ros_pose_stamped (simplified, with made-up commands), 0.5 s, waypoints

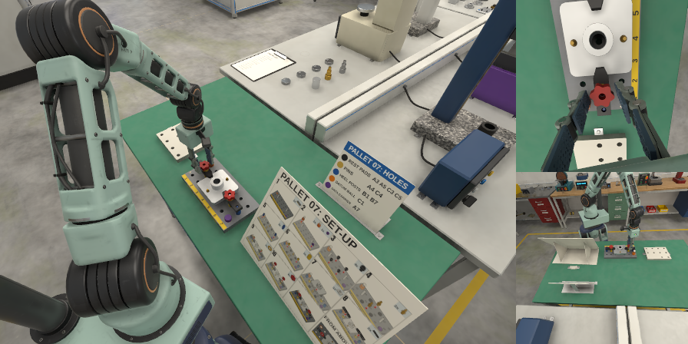R 464 198 956, 0 0 -100, -97 23 0, 45. Base. Camera 11 -274 1655, 56 31 -77, 47 -88 -2
pose: {position: {x: 0.4638, y: 0.1977, z: 0.9561}, orientation: {x: -0.622, y: 0.783, z: 0.000, w: 0.001}}
gripper: {position: 0.0455}
base: {forward: 0.0000, left: 0.0000, turn_left: 0.000}

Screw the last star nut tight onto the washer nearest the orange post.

pose: {position: {x: 0.4639, y: 0.1975, z: 0.9564}, orientation: {x: -0.934, y: 0.358, z: -0.001, w: 0.001}}
base: {forward: 0.0001, left: 0.0002, turn_left: 0.000}
